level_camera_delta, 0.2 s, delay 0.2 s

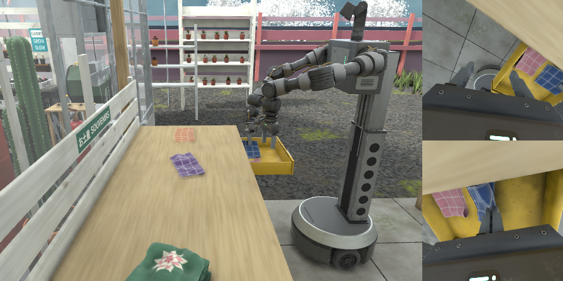R 255 729 1863, -8 93 -36, -8 36 93, 2. L 299 573 1459, 0 100 0, -34 0 94, 79. Base. Camera 1486, 0 36 93, 100 0 0

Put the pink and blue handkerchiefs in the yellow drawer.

R487530530482498503498 L500500500 B500500500
